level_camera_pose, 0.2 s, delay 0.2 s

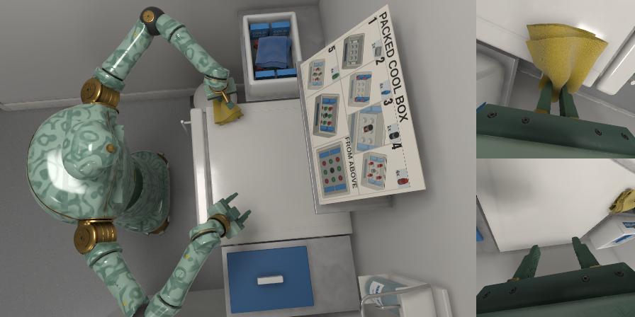R 8 1101 77, 48 73 49, -60 -14 79, 60. L -61 1237 504, 6 100 4, -96 7 -26, 14. Base. Camera 1277, 0 98 21, 100 0 0
R502775269548573549440486579060 L485809376506600504404507474014 B500500500

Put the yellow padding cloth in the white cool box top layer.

L484811376498600502404499474007
